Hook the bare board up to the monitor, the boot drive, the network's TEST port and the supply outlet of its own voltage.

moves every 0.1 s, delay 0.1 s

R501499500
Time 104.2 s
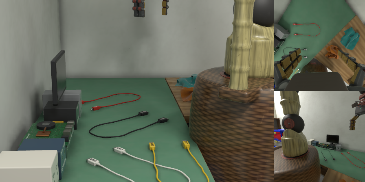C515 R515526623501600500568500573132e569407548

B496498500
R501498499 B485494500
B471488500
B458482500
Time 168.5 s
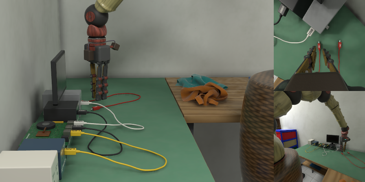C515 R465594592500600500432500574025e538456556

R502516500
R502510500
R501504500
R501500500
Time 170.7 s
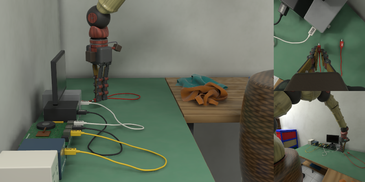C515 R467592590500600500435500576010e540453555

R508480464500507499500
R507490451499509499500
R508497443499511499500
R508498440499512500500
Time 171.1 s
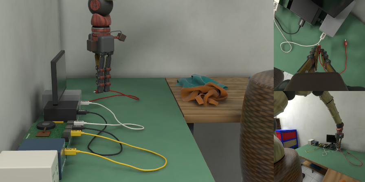C515 R470583575500600501443499582010e544444546

R508497439499512500500
R509498439499513500500
R508499439499513500500
R508499439499513500500
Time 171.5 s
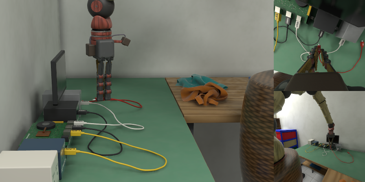C515 R473582549500600501459499591010e546439532

R508498439499512500500
R508498439499512500500
R507498439499512500500
R507498440499511500500
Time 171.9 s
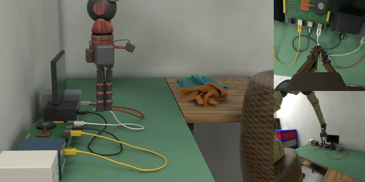C515 R476583523500600501477499597010e547436519

R505500445499509500500
R501502453499507500500
R493508464498505500500
R484514476498504500500
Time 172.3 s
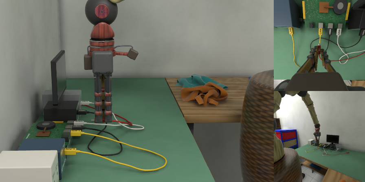C515 R477583500500600501491499600010e548436507

R479516487
R480514495500501501500
R486510499
R493505500
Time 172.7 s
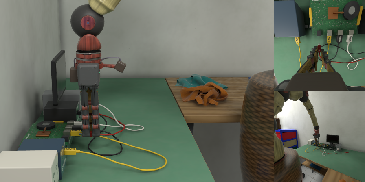C515 R469590493501600500495500600010e540444504

R498501500
R499499500
R499499500
hold
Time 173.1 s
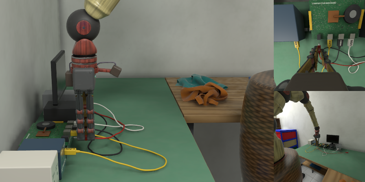C515 R466592493500600500495500600010e538446503

hold
hold
R500498500
R497498500500501499500
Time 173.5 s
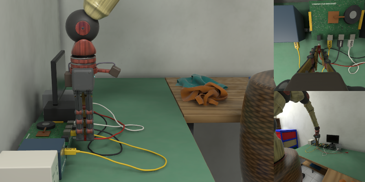C515 R466592493500600500495500600010e538446503

R495498499
R494499499
R494498500
R494497500
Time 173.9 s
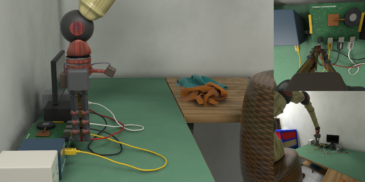C515 R463592492501600501495500600011e536448503

R492497500
R488497500
R486497500
R484497499
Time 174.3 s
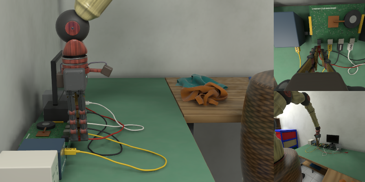C515 R462592492503600501495500600010e535450503

hold
hold
R493497500499500504500
R498497500
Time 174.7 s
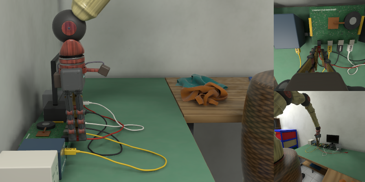C515 R461592492504600501495499600010e533452503

R501497500
R503497500
hold
hold
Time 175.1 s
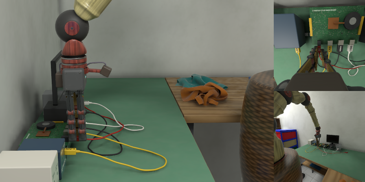C515 R461592492502600500495500600010e535450503

hold
hold
R502497500500500501511
hold
hold
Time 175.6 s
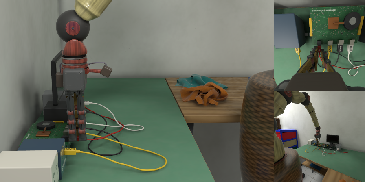C515 R461592492501600500495500600010e535449503

hold
hold
hold
hold
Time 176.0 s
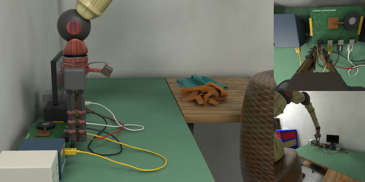C515 R461592492501600500495500600022e536449503

hold
R505493501
R511483501
R517477506
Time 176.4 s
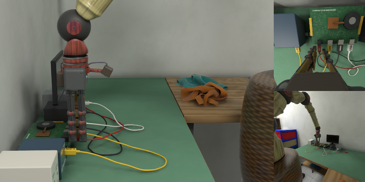C515 R462592492501600500495500600022e536448503

R520478514500501500500
R521485528500504500500
R520493542500509499500
R521498554500513499500
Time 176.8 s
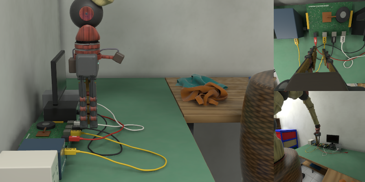C515 R469584499500600500497500600022e544440507

R520499560500516500500
R517498563501519500500
R513498565501520500500
R507499565501521500500
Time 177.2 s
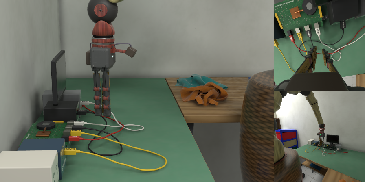C515 R477584523500600499520501598022e548436520

R501498566501523500500
R498498566501524499500
R496499566501523500500
R495498566501522500500
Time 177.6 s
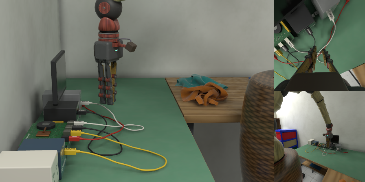C515 R478584551500600499551501586022e548438534

R495497566501522500500
R494498566501520500500
R491500564501518501500
R483502557501516501500
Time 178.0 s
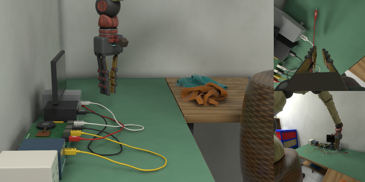C515 R476584579501600499576500566022e547443549

R473506546501513500500
R462509531502508500500
R454512517
R456511506
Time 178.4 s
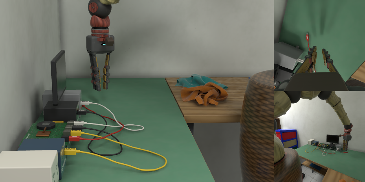C515 R465587600501600499587500550022e540455559

R467509500501500501500
R480504499
R491500499
hold
